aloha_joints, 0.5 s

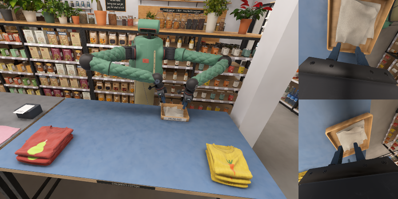R joints 95 34 -103 117 -84 58 7, 638 43 150, -7 38 -92, -95 27 18, 34. L joints 92 51 -103 114 96 -79 -45, 676 204 111, -15 -8 -99, -95 28 12, 45. Torso joints 662. Base. Camera 1597 -281 711, -85 18 -49, 18 98 5
[1.612, 0.888, -1.796, 1.983, 1.681, -1.376, -0.779, 0.41, 1.652, 0.600, -1.792, 2.038, -1.461, 1.007, 0.125, 0.31, 0.662, 0.000, 0.000, 0.000]

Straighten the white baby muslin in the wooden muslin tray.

[1.596, 0.885, -1.851, 2.047, 1.472, -1.330, -0.689, 0.49, 1.677, 0.689, -1.793, 2.128, -1.490, 1.024, 0.133, 0.31, 0.656, 0.000, 0.000, 0.000]
